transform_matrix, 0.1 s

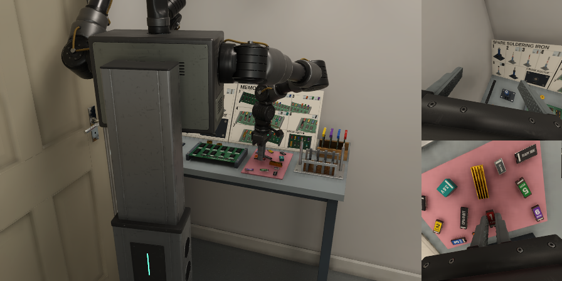R 489 -286 37, 1 0 -100, -96 29 -1, 15. L 552 139 498, 74 31 -60, 5 -91 -41, 110. Base. Camera -1029 -364 749, 90 18 -39, 19 -98 -1
right matrix: -0.292 -0.956 0.008 0.489 -0.956 0.292 0.004 -0.286 -0.006 -0.006 -1.000 0.037; gripper: 0.015
left matrix: 0.673 0.054 0.738 0.552 -0.270 -0.911 0.313 0.139 0.689 -0.410 -0.598 0.498; gripper: 0.110
base: 0.000 0.000 0.000

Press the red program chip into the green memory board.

right matrix: -0.051 -0.995 0.088 0.501 -0.999 0.052 0.013 -0.246 -0.018 -0.087 -0.996 0.055; gripper: 0.000
left matrix: 0.674 0.055 0.736 0.552 -0.268 -0.911 0.314 0.140 0.688 -0.409 -0.600 0.498
